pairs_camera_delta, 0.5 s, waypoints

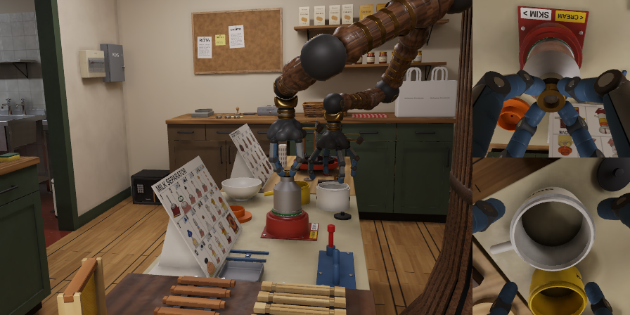R 389 67 1827, 3 98 19, -99 6 -14, 147, tips 0 -83 179, 83 0 179, 0 84 179, -83 0 179. L 172 45 1545, 3 98 18, 60 13 -79, 28, tips 0 24 177, 24 0 178, 0 -24 178, -23 1 178. Base. Camera 1337, -3 -98 -19

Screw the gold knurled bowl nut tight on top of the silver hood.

R: position x=+0 y=+0 z=+0 grip=+1 thumb thumb_x=+0 thumb_y=+1 thumb_z=+0 index index_x=+0 index_y=+0 index_z=+0 middle middle_x=+0 middle_y=+0 middle_z=+0 ring ring_x=+0 ring_y=+0 ring_z=+0 | L: position x=+0 y=-1 z=+0 rotation rx=+1.4 ry=+57.7 rz=+10.5 grip=-15 thumb thumb_x=+0 thumb_y=-17 thumb_z=-9 index index_x=-27 index_y=+1 index_z=-16 middle middle_x=+1 middle_y=+26 middle_z=-15 ring ring_x=+27 ring_y=-1 ring_z=-16 | base forward=+0 left=+0 turn_left=+0.0
